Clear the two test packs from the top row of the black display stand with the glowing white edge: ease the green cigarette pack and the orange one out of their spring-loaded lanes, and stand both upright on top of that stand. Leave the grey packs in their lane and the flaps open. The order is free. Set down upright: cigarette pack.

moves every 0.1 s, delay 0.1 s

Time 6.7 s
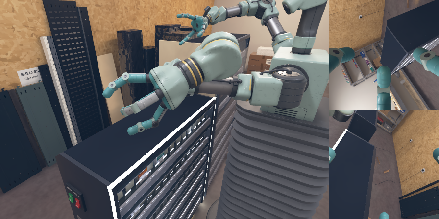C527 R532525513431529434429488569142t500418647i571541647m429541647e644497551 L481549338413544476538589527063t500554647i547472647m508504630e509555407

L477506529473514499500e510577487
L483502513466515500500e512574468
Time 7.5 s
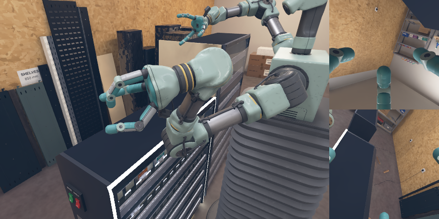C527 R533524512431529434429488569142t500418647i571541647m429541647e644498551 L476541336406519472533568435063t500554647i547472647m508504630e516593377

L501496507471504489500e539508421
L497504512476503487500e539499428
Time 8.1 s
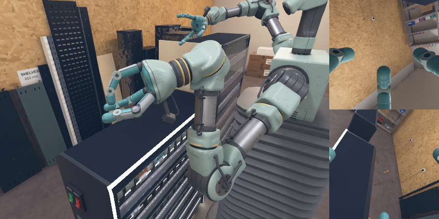C527 R532525513431529434429488569142t500418647i571541647m429541647e644498551 L474543341409526469537521409063t500554647i547472647m508504630e537593335

L493535519485499482500e525463458
L494540516487498482500e521460465
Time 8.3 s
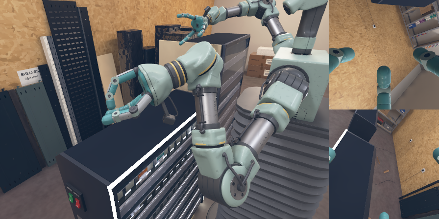C527 R533524512431529434429488569142t500418647i571541647m429541647e644498551 L473547344411530467538512408063t500554647i547472647m508504630e539590331

R502499501 L496544514488496482500e516457471
L498546511488496483500e513455476
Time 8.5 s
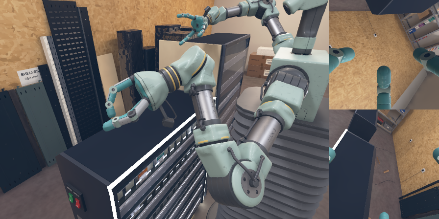C527 R533524513431529434429488569142t500418647i571541647m429541647e644498551 L471554346414536463540501408063t500554647i547472647m508504630e543584325

L501548509488495483500e507453483
L504548506488495484500e503453489
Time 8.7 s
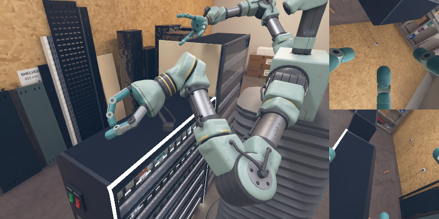C527 R532525513431529434429488569142t500418647i571541647m429541647e644498551 L471562348419541458542491410063t500554647i547472647m508504630e545578321

L507548503487495484500e499453494
L509547500487494485500
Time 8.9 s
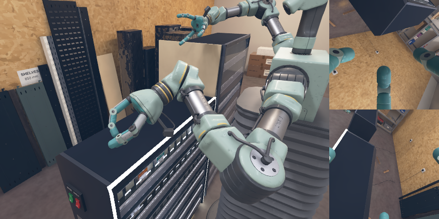C527 R533524513431529434429488569142t500418647i571541647m429541647e644498551 L471570349424545453543481412063t500554647i547472647m508504630e546571318

L511546498487494486500
L513544495488494487500e489459506
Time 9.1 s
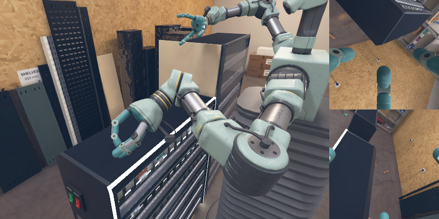C527 R533524513431529434429488569142t500418647i571541647m429541647e644497551 L472578348430547447544471415063t500554647i547472647m508504630e546564318

L515541493488495488500e487464511
L517538492488495489500e484469515
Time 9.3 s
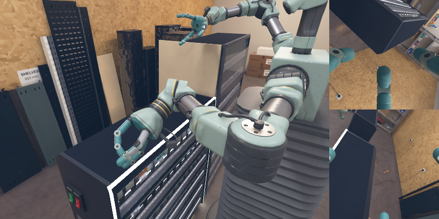C527 R533525513431529434429488569142t500418647i571541647m429541647e644497551 L474586348435548441544462419063t500554647i547472647m508504630e544557318

L518534491488495490500
L518532490488495491500
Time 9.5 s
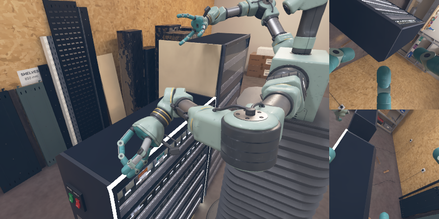C527 R533524513431529434429488569142t500418647i571541647m429541647e644498551 L477592346439547436544454423063t500554647i547472647m508504630e542552320

L518529489488495492500
L518527488488496493500
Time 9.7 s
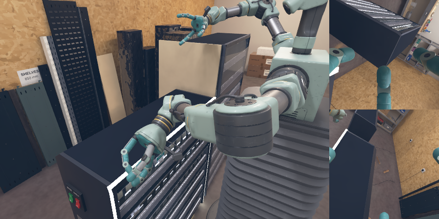C527 R533524513431529434429488569142t500418647i571541647m429541647e644497551 L480599344444545430544445429063t500554647i547472647m508504630e538546324

L518523488489497493500
L517520488489497494500
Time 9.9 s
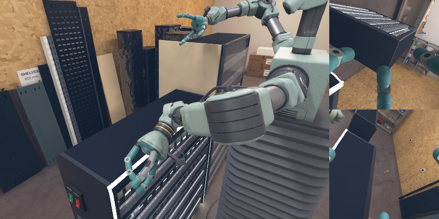C527 R533525513431529434429488569142t500418647i571541647m429541647e644497551 L482602342446543427543440433063t500554647i547472647m508504630e537544326

L517517489490497495500
L515515490491498496500
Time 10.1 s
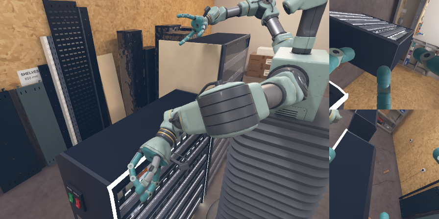C527 R533525513431529434429488569142t500418647i571541647m429541647e644497551 L484605340449540424542435437063t500554647i547472647m508504630e534543329

L514513491492498496500e484493521
L513511491492498497500e484494521
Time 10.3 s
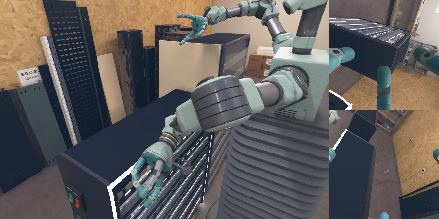C527 R533525513431529434429488569142t500418647i571541647m429541647e644497551 L487608338451537421541431441063t500554647i547472647m508504630e531541332

L512509492493499497500e486495519
L511507493494499498500
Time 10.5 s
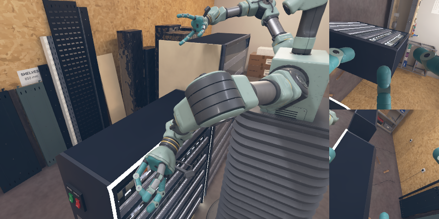C527 R533525513431529434429488569142t500418647i571541647m429541647e644498551 L489610337452535419541427445063t500554647i547472647m508504630e529540335

L509505494495499498500
L508504495496499499500
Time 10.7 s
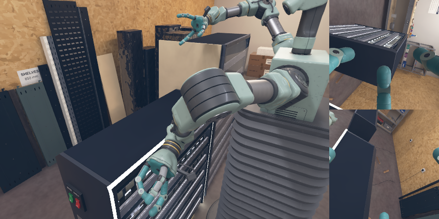C527 R533524513431529434429488569142t500418647i571541647m429541647e644498551 L490611336453532418540425447063t500554647i547472647m508504630e527540338

L507503496496500499500
hold
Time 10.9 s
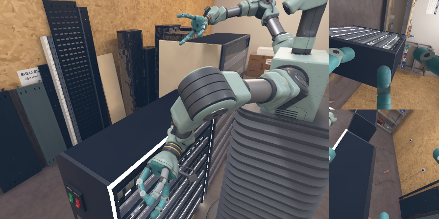C527 R533524513431529434429488569142t500418647i571541647m429541647e644498551 L491612335453531417540424449063t500554647i547472647m508504630e526540339

L504500498498500499500
hold
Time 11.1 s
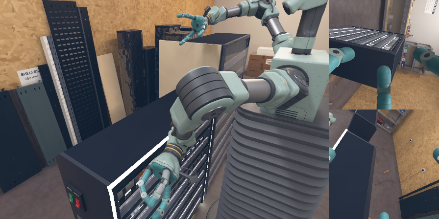C527 R533524513431529434429488569142t500418647i571541647m429541647e644498551 L492613334453530417539423450063t500554647i547472647m508504630e525540341

hold
hold
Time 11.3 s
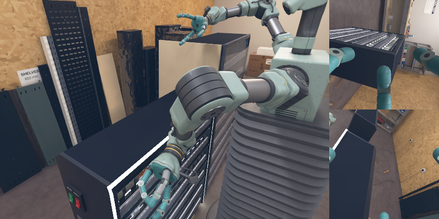C527 R533524513431529434429488569142t500418647i571541647m429541647e644498551 L492613334454529416539422451063t500554647i547472647m508504630e525540341

hold
L501498500500502500500
L500497500499504499500
L498496499498508497500
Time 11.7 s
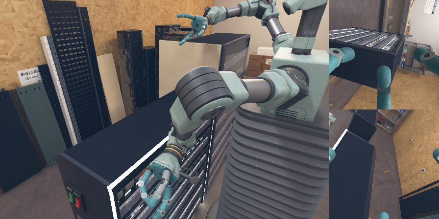C527 R533524513431529434429488569142t500418647i571541647m429541647e644498551 L492613334453529417539422451063t500554647i547472647m508504630e525540341

L496494497497512495500
L496494495495516494500
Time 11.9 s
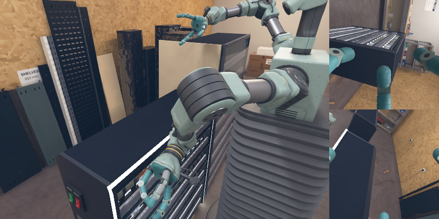C527 R532525513431529434429488569142t500418647i571541647m429541647e644498551 L491612334450529419535421450063t500554647i547472647m508504630e528541337

L497495493494519493500
L499497493492521494500
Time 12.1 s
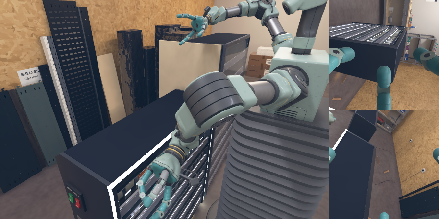C527 R533525513431529434429488569142t500418647i571541647m429541647e644498551 L490612333444529422528418449063t500554647i547472647m508504630e532542331

L501498493491521494500
L505500494490521495500
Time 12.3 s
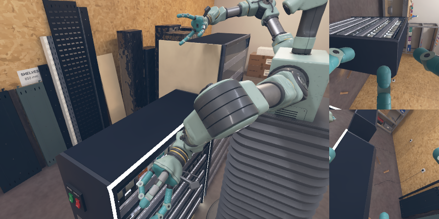C527 R533524512431529434429488569142t500418647i571541647m429541647e644498551 L489612332438529427521416450063t500554647i547472647m508504630e534543329

L509503494488520496500
L514506495487520498500
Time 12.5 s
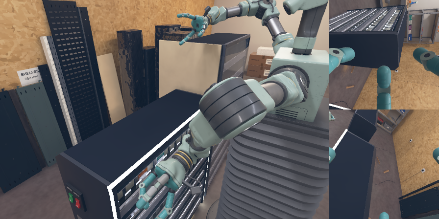C527 R533524512431529434429488569142t500418647i571541647m429541647e644498551 L489612331431527433513413452063t500554647i547472647m508504630e535540328

L517510496486519500500
L520512499484518501500
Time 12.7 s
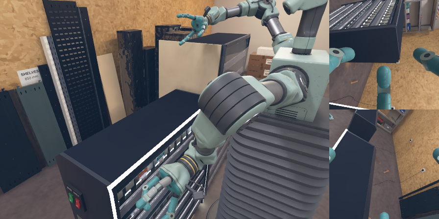C527 R533525513431529434429488569142t500418647i571541647m429541647e644498551 L491613331424523439506410458063t500554647i547472647m508504630e535540329

L522514503483516503500
L524515507482515504500
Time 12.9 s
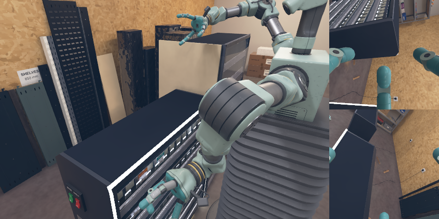C527 R533525513431529434429488569142t500418647i571541647m429541647e644498551 L494615331417517447502406467063t500554647i547472647m508504630e537547325

L524516511482515505500
L524515515482515505500
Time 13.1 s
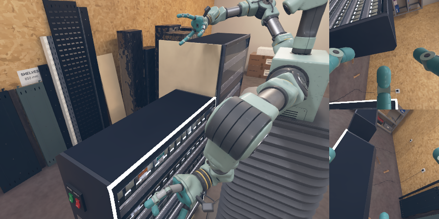C527 R533524512431529434429488569142t500418647i571541647m429541647e644498551 L497618332412510453501403476063t500554647i547472647m508504630e542556320

L523514517481514505500
L522513520481514505500
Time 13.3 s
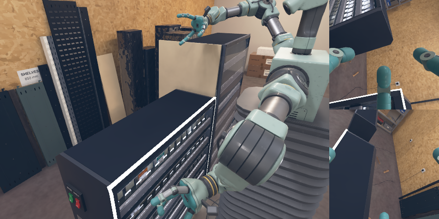C527 R533524512431529434429488569142t500418647i571541647m429541647e644498551 L500620334409505458502401483063t500554647i547472647m508504630e545561318

L521514523480514505500
L519515527481514505500
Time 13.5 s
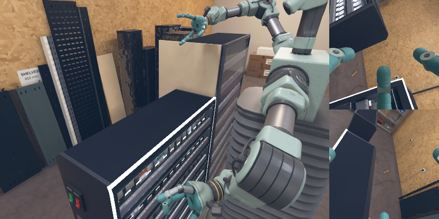C527 R533524513431529434429488569142t500418647i571541647m429541647e644498551 L503622337407498464504400494063t500554647i547472647m508504630e553569313

L517515530481514505500
L516514533481515504500
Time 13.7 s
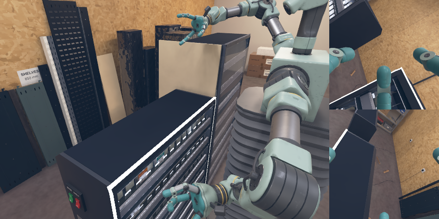C527 R533524513431529434429488569142t500418647i571541647m429541647e644498551 L506624341404492472507400504063t500554647i547472647m508504630e559576312

L514513534481515503500
L513512535480515503500
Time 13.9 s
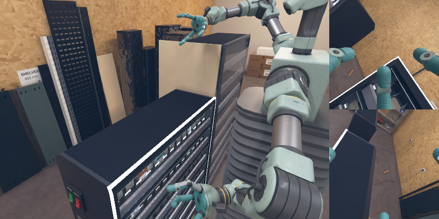C527 R533524513431529434429488569142t500418647i571541647m429541647e644498551 L508627346403487480510402514063t500554647i547472647m508504630e562582312

L512512536480514502500
L511511537480514502500
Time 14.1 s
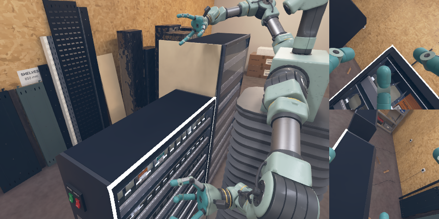C527 R532525513431529434429488569142t500418647i571541647m429541647e644498551 L510629352402484489513404524063t500554647i547472647m508504630e562586313

L510511538481514501500
L509510539481515501500
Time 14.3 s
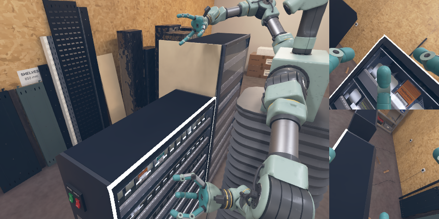C527 R533525513431529434429488569142t500418647i571541647m429541647e644498551 L512631358402482498517407533063t500554647i547472647m508504630e562589314

L508509540481515501500e487508510
L507508541480515500500e485506511
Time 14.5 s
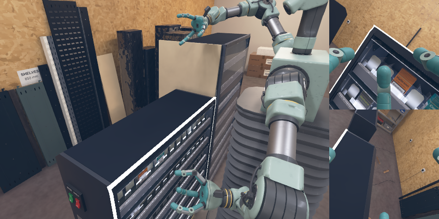C527 R533524513431529434429488569142t500418647i571541647m429541647e644498551 L514633364402482508520411541063t500554647i547472647m508504630e561591315

L506508541480514500500
L505507541480514499500
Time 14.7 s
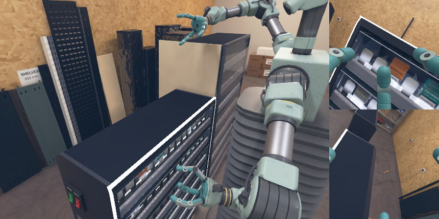C527 R533525513431529434429488569142t500418647i571541647m429541647e644498551 L515635371403482518524416549063t500554647i547472647m508504630e559592317

L505507542481514499500
L504506543481515499500
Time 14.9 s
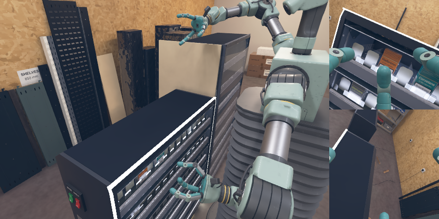C527 R533525513431529434429488569142t500418647i571541647m429541647e644498551 L515636378405485527528422556063t500554647i547472647m508504630e557593319

L503506544480515498500
L502506544480514498500
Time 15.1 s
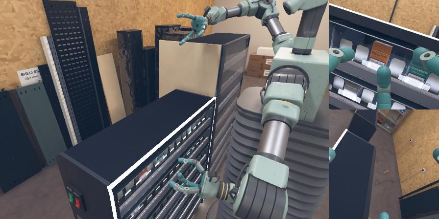C527 R533524513431529434429488569142t500418647i571541647m429541647e644498551 L516638385407489535532428562063t500554647i547472647m508504630e555593320

L502505544480514498500
L502504541482513498500
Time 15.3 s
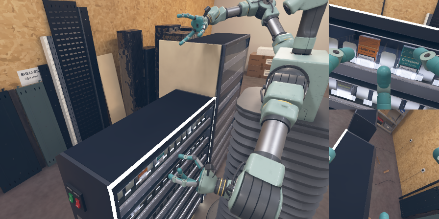C527 R533524513431529434429488569142t500418647i571541647m429541647e644498551 L516639392410494543536435567063t500554647i547472647m508504630e553592321

L502503536484512498500
L502502528487509498500
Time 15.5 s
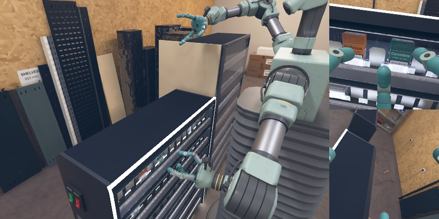C527 R533525513431529434429488569142t500418647i571541647m429541647e644498551 L517640399413500550540442571063t500554647i547472647m508504630e551592322

L501501520491507498500
L501500511
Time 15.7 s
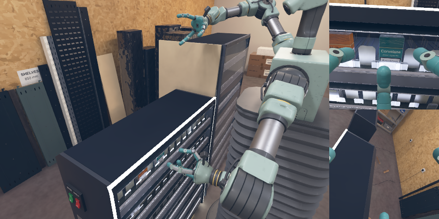C527 R533525513431529434429488569142t500418647i571541647m429541647e644498551 L517641405416505554544447573063t500554647i547472647m508504630e549592323

hold
hold
